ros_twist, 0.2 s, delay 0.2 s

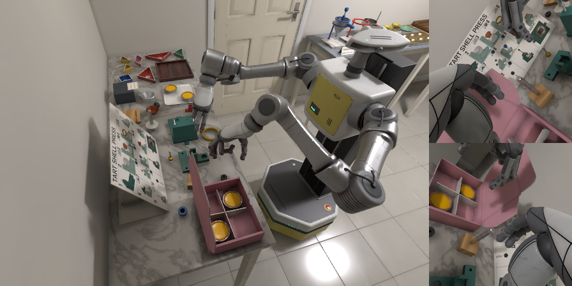R 713 -56 1050, 15 -10 -98, 52 85 0, 79, tips 11 4 134, 26 99 135, 7 99 135, -11 43 71. L 684 146 1051, 8 15 -99, -90 44 0, 79, tips 11 -3 134, 25 -99 136, 7 -99 136, -11 -44 71. Base. Camera 947 625 1680, -27 -63 -73, -93 37 3

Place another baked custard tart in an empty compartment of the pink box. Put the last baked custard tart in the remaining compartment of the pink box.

right_twist: {linear: {x: -0.001, y: 0.002, z: 0.001}, angular: {x: 0.00, y: 0.00, z: 0.00}}
right_gripper: {position: 0.079}
right_thumb: {thumb_x: 0.000, thumb_y: 0.000, thumb_z: 0.000}
right_index: {index_x: 0.000, index_y: 0.000, index_z: 0.000}
right_middle: {middle_x: 0.000, middle_y: 0.000, middle_z: 0.000}
right_ring: {ring_x: 0.000, ring_y: 0.000, ring_z: 0.000}
left_twist: {linear: {x: -0.001, y: 0.002, z: 0.000}, angular: {x: 0.00, y: 0.00, z: 0.00}}
left_gripper: {position: 0.079}
left_thumb: {thumb_x: 0.000, thumb_y: 0.000, thumb_z: 0.000}
left_index: {index_x: 0.000, index_y: 0.000, index_z: 0.000}
left_middle: {middle_x: 0.000, middle_y: 0.000, middle_z: 0.000}
left_ring: {ring_x: 0.000, ring_y: 0.000, ring_z: 0.000}
cmd_vel: {linear: {x: 0.047, y: -0.247}, angular: {z: -0.58}}
